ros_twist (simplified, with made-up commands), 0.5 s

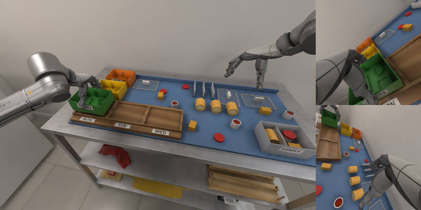R 589 -325 214, 0 0 -100, 82 57 0, 104, tips 9 -10 133, 25 112 135, 6 113 135, -11 113 131. L 624 295 105, 6 4 -100, -98 20 -5, 104, tips 9 12 131, 25 -110 134, 7 -109 135, -11 -109 132. Base. Head 0 42. Camera 139 0 494, 74 0 -67, 0 -100 0

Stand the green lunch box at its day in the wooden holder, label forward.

right_twist: {linear: {x: 0.000, y: 0.000, z: 0.000}, angular: {x: 0.00, y: 0.00, z: 0.00}}
right_gripper: {position: 0.104}
right_thumb: {thumb_x: 0.000, thumb_y: 0.000, thumb_z: 0.000}
right_index: {index_x: 0.000, index_y: 0.000, index_z: 0.000}
right_middle: {middle_x: 0.000, middle_y: 0.000, middle_z: 0.000}
right_ring: {ring_x: 0.000, ring_y: 0.000, ring_z: 0.000}
left_twist: {linear: {x: 0.007, y: -0.001, z: -0.006}, angular: {x: -0.02, y: -0.04, z: 0.00}}
left_gripper: {position: 0.090}
left_thumb: {thumb_x: 0.000, thumb_y: 0.000, thumb_z: 0.000}
left_index: {index_x: 0.000, index_y: 0.000, index_z: 0.000}
left_middle: {middle_x: 0.000, middle_y: 0.000, middle_z: 0.000}
left_ring: {ring_x: 0.000, ring_y: 0.000, ring_z: 0.000}
cmd_vel: {linear: {x: 0.000, y: 0.000}, angular: {z: 0.000}}
head: {pan: 0.00, tilt: 0.00}
